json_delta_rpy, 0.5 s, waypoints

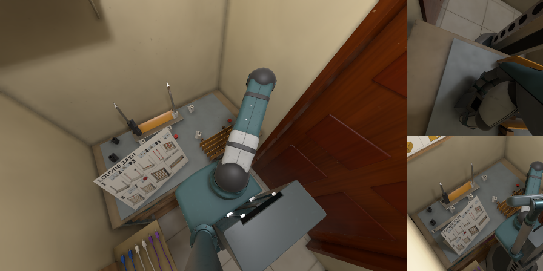R 390 -395 829, 50 -19 -84, -76 36 -54, 34, tips 15 23 124, 24 72 125, 7 71 125. Base. Camera -1 140 1695, 45 -25 -86, -49 -87 0

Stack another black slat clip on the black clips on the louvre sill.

{"arm": {"position": {"x": 6.9, "y": 6.2, "z": 27.8}, "grip": 0.15, "thumb": {"thumb_x": 0.5, "thumb_y": 11.8, "thumb_z": -3.0}, "index": {"index_x": -1.0, "index_y": -8.0, "index_z": -2.0}, "middle": {"middle_x": 0.0, "middle_y": -6.0, "middle_z": -2.0}}, "base": {"forward": 0.1, "left": 0.0, "turn_left": 0.0}}
